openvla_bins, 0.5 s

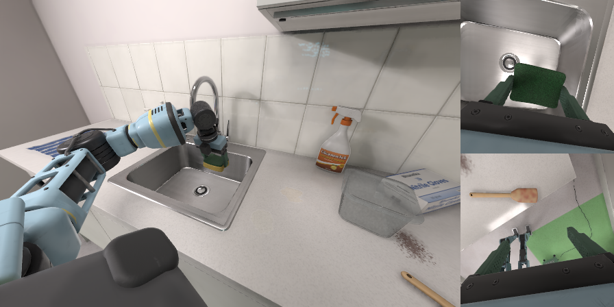R 470 200 -1, 0 86 51, 74 34 -58, 110. L -59 28 622, 12 70 70, 89 24 -40, 83. Camera 1318, 0 -86 -51

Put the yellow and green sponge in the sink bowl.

128 128 128 128 128 128 255 123 197 177 128 129 130 190
